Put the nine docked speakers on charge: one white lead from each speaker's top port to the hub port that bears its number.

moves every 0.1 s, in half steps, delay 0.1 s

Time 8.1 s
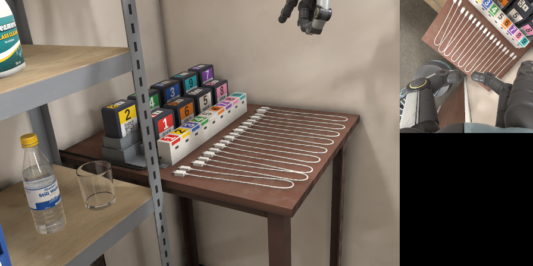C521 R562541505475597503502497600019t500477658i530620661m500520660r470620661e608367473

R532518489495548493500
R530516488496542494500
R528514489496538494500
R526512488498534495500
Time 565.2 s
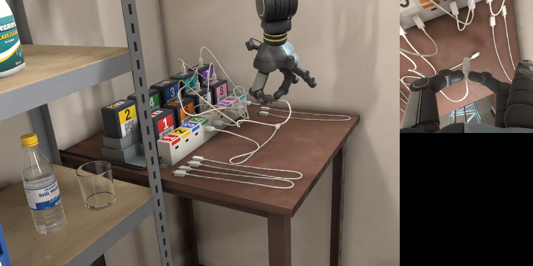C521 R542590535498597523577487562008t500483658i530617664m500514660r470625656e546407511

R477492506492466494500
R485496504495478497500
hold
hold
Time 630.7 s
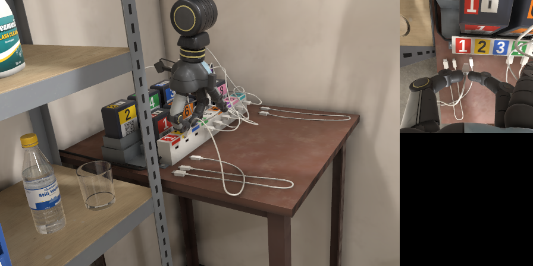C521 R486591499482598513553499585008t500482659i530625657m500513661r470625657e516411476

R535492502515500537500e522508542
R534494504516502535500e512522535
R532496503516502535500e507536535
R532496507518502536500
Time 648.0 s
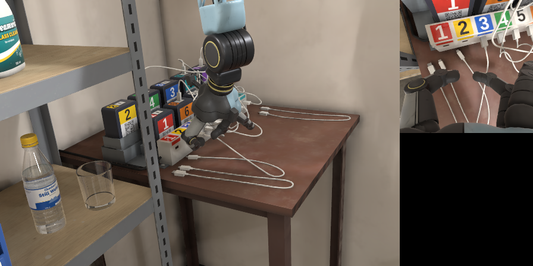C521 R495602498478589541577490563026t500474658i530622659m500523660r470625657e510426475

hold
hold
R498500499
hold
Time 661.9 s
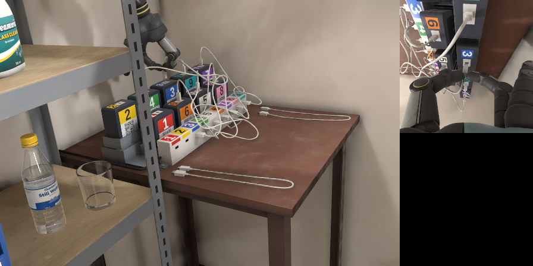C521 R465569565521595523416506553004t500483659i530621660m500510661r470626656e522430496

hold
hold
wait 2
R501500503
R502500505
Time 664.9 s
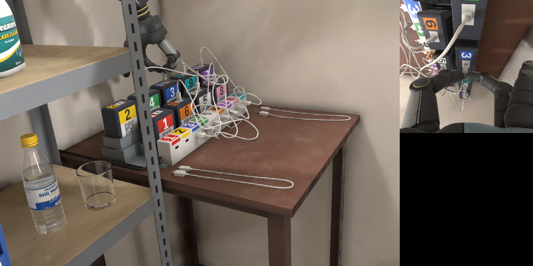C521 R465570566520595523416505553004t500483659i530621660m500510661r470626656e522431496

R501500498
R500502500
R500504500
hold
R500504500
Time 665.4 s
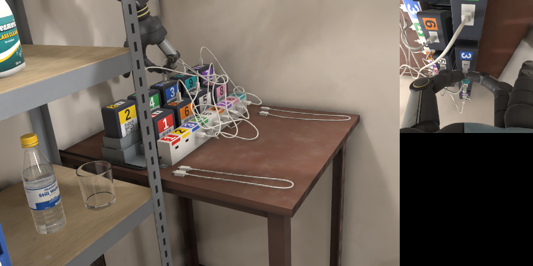C521 R465570566520595523416505553004t500483659i530621660m500510661r470626656e521431496

hold
hold
hold
hold
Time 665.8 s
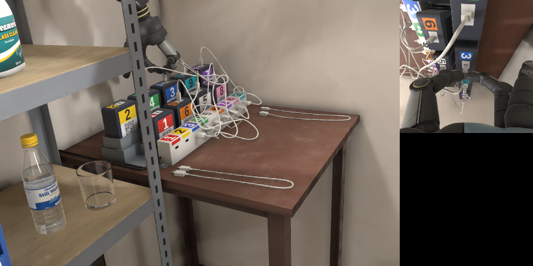C521 R465570566520595523416505553004t500483659i530621660m500510661r470626656e521431496

R503506499
R503510499
R503512499
R500514500
R500516500
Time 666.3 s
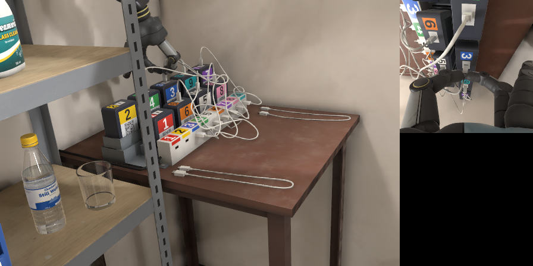C521 R465570565520595523416505553004t500482659i530621660m500510660r470626656e521431496

R500518500
R502518501
R502520501
hold
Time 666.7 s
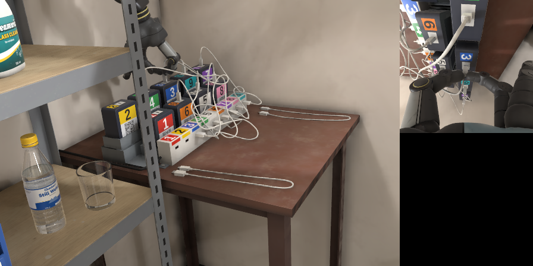C521 R465572565520595523416505553004t500483659i530621660m500509660r470626656e521433496

Ri500504496
R503508499
R503504499t500512493i500505496
R503500499
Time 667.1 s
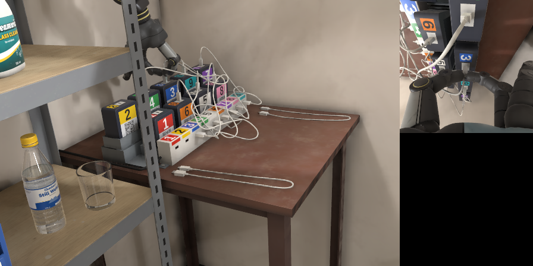C521 R465572566520595523416505553004t500483659i530621660m500510660r470626656e521433496

R503496499
hold
hold
hold
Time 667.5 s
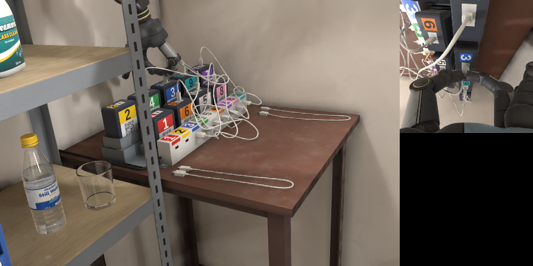C521 R465572565520595523416505553003t500482659i530626656m500509661r470626656e521432496

hold
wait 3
R500496500t500503498i500499501m500505499r500499501
Rt500499498m500510499
Rt500495498m500515498
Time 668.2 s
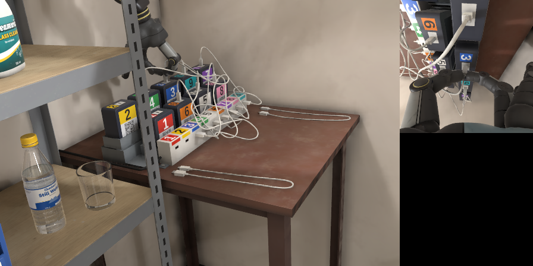C521 R465571566520595523416505553005t500483658i530625656m500512660r470625657e521432496

Rt500493499
Rt500495500m500505501
Rt500498500m500499501
hold
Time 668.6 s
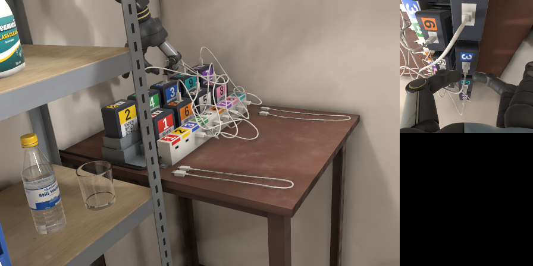C521 R465571566520595523416505553021t500477657i530625657m500522660r470625657e521432496

R500496500
R499488497
R497480496
R497468492
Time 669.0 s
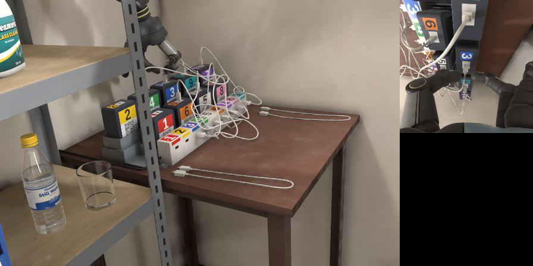C521 R465569565520595523416505553020t500477657i530625657m500520660r470625657e521430495

R496454489
R497430487
R503406486
R510402485497508501500
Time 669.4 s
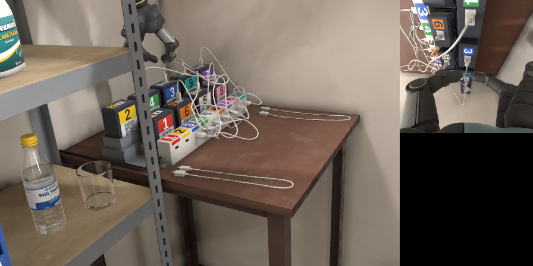C521 R465556563520595523415505553019t500477657i530625657m500520660r470625657e523419492

R520418487493522501500
R532448489488534501500
R543472490488538501500
R554486487490540502500e530476521
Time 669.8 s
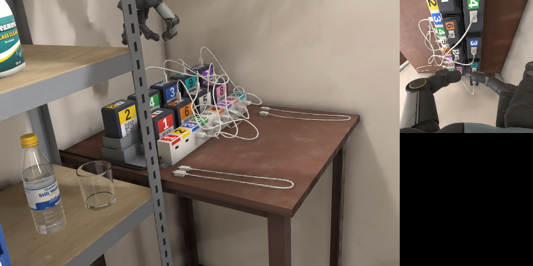C521 R469545560522596515425507566019t500477657i530625657m500520660r470625657e527410492

R557494484492540503500
R558498482492540503500
R557500484492540503500
R545500487495532502500
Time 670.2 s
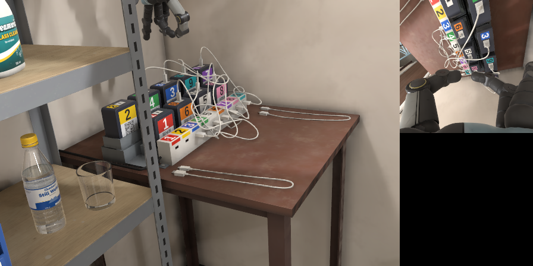C521 R482543556522597503449509585019t500477657i530625657m500520660r470625657e534403496

R525498495
hold
hold
R500502500500500500500
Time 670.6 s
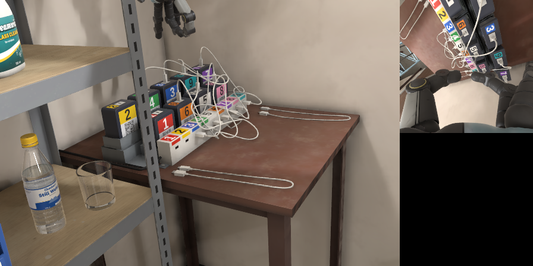C521 R485543556522598500455510589019t500477657i530625657m500520660r470625657e536402496

hold
hold
R521500493499516502500
R546498485498532504500
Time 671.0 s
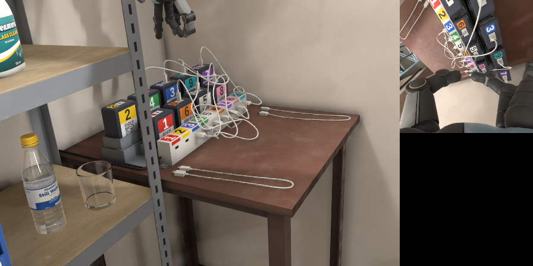C521 R486544555521598499458510590019t500477657i530625657m500520660r470625657e536401497

R563498482500540504500
R561496481500540504500
R558500482502540505500
R558498482502540505500
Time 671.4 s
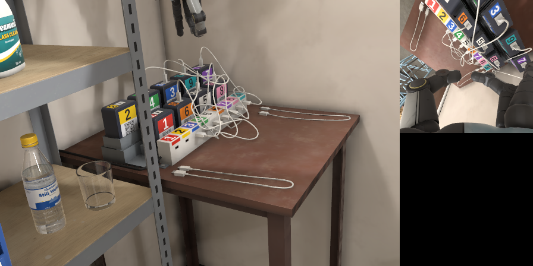C521 R497543552518598495481509598019t500477657i530625657m500520660r470625657e540395496

R561498481504540504500
R561498481506540505500
R558502482509538504500
R560504483509538504500
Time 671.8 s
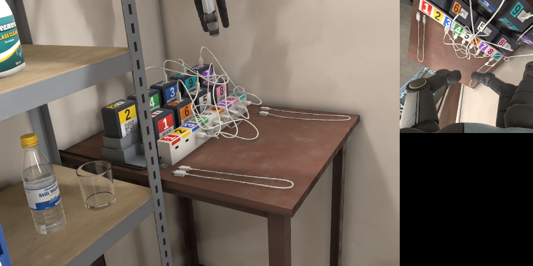C521 R510544548511599495512504599019t500477657i530625657m500520660r470625657e547385494

R559508485509538504500
R560514487511538505500
R558520491513538504500
R555526492513538504500
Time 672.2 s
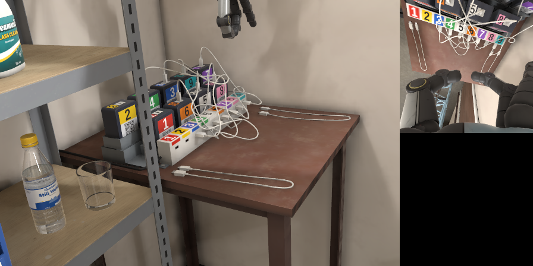C521 R521546546507600499535498594019t500477657i530625657m500520660r470625657e549381492

R554526491513536504500
R555526494516536504500
R555526494518536504500
R555526494519536503500
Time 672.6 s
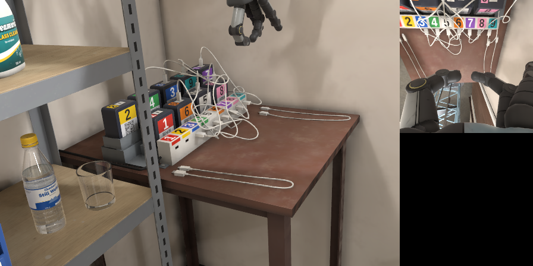C521 R533552544504599509561490579019t500477657i530625657m500520660r470625657e548380490

R555526494519536503500
R553526493519534503500
R554528491519534503500
R554528491519534503500
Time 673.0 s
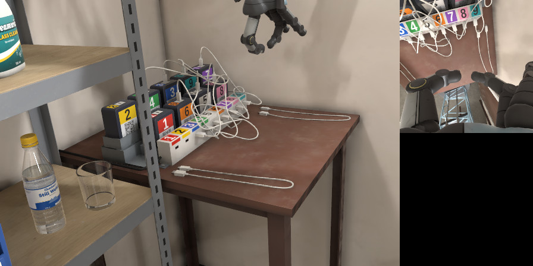C521 R544557543505598520579483560019t500477657i530625657m500520660r470625657e545382488

R554528491521536504500
R553526493521536502500
R553526493521534502500
R553526493520534501500
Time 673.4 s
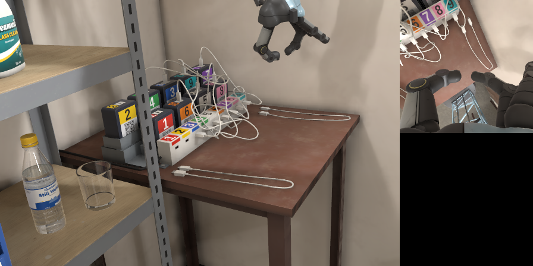C521 R553562542509595531590479539019t500477657i530625657m500520660r470625657e542385489

R553528493517536502500e468538502
R553528493515536501500e468540502
R551528492513538502500
R552528495511540501500
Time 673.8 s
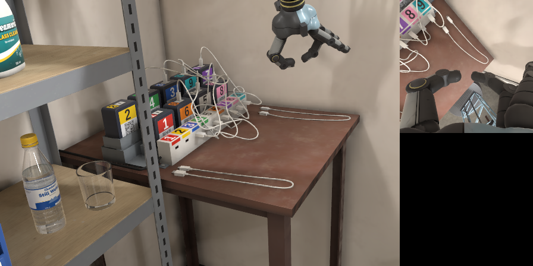C521 R564567541516591538597478513019t500477657i530625657m500520660r470625657e537392490

R554528495508540502500
R552528495507538504500
R554526495507538504500
R554526495506540505500
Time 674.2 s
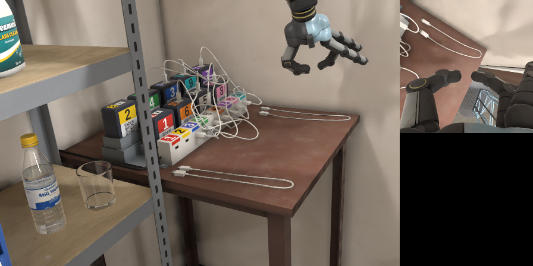C521 R576574540526589537596481481019t500477657i530625657m500520660r470625657e536401496

R552526495506540505500
R554528495504538504500
R557534497504534504500
R561544499504530504500
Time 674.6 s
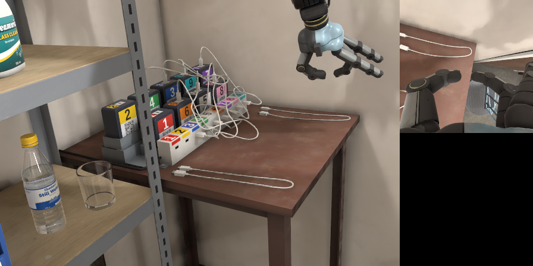C521 R587580539532589533588485455019t500477657i530625657m500520660r470625657e541406505

R559566507503518504500
R552584517
R538584519e536582563
R523566516
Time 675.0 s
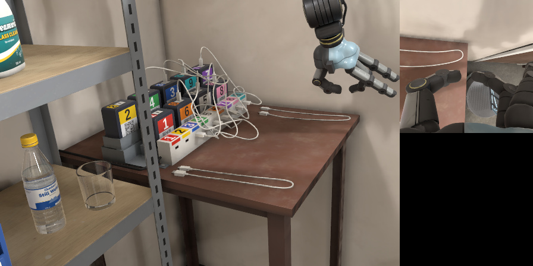C521 R598595542533589531584487448019t500477657i530625657m500520660r470625657e550421520

R512536508
hold
hold
hold
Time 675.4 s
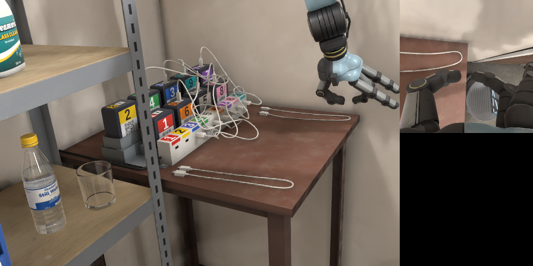C521 R599600543533589532584487448019t500477657i530625657m500520660r470625657e552425522

R500500500
hold
hold
hold
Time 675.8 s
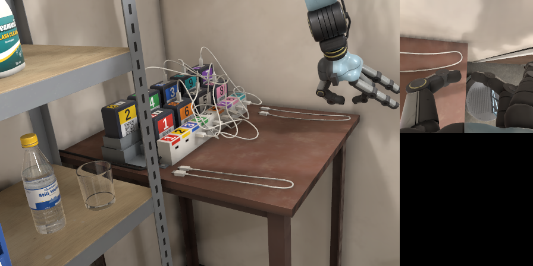C521 R599600543533589532584487448019t500477657i530625657m500520660r470625657e552426522

R507520521
R515540541
R520554550
R515552546
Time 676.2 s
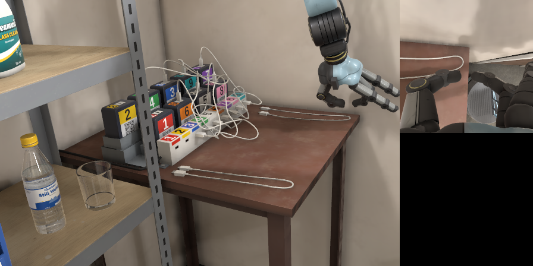C521 R602606550533589531584487448019t500477657i530625657m500520660r470625657e554432526

R510544530
R507536517
R504526506
R501518503
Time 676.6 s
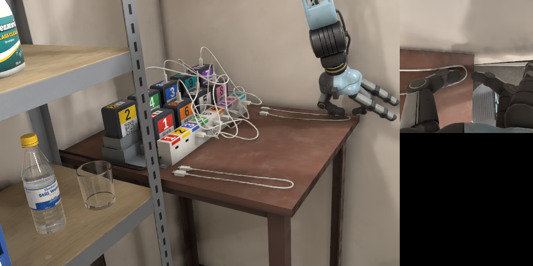C521 R604614554533589531584487448019t500477657i530625657m500520660r470625657e556440528

R500510500
hold
hold
R499500497t500500501
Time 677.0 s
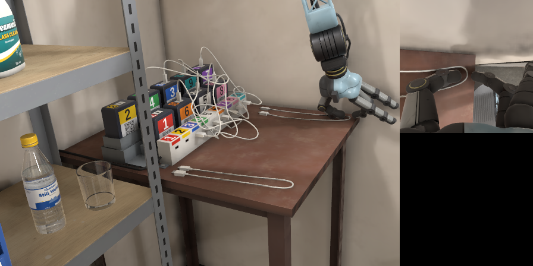C521 R603615554533589532585487448019t500478657i530625657m500520660r470625657e556441529

R493500492
R484500483
R472500471t500500501
R461500458
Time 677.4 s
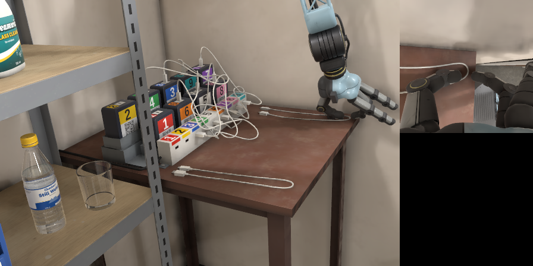C521 R601615551533589532585487448019t500478658i530625657m500520660r470625657e554441527

R449500441
R437502429
R434502418
R438500413
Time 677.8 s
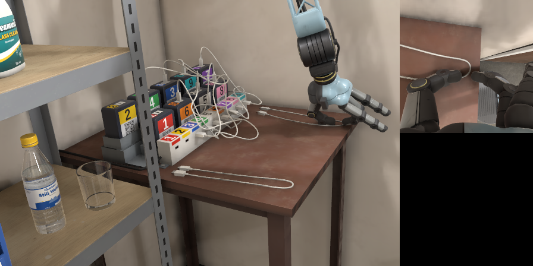C521 R589615538533589532585488448018t500478658i530625657m500520660r470625657e543441520

R440502410t500499501
R443502409
R444502407498500499500
R445502408
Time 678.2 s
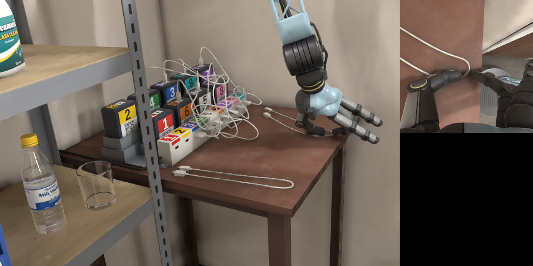C521 R579615522533589532585488448019t500478658i530625657m500520660r470625657e535441513

R443502409
R443502409
R443502409t500498501
R443502409
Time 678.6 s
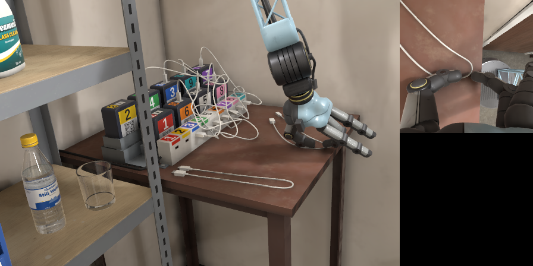C521 R567615504533589532584487448019t500478658i530625657m500520660r470625657e524442502

R444502407
R444502410
R447502413
R451502420t500499500
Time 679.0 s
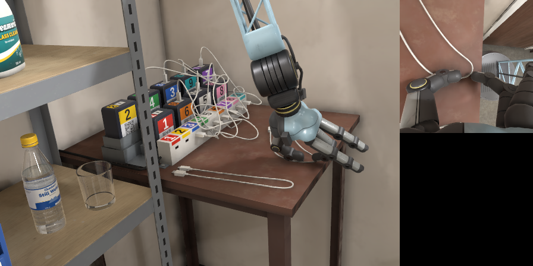C521 R555615483533589531584487448019t500477658i530625657m500520660r470625657e512442486

R461502436
R471502454
R485502477
hold
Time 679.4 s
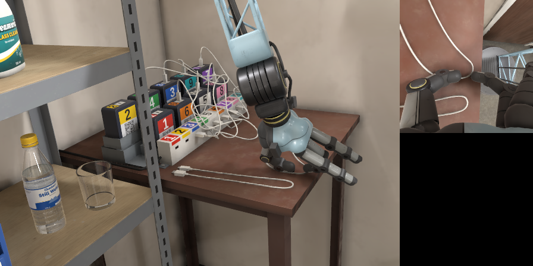C521 R549615473533589531584487448020t500477658i530625657m500520660r470625657e509443479

R500502500
hold
hold
R501478507500494500500t500500501
R501456516500488500500
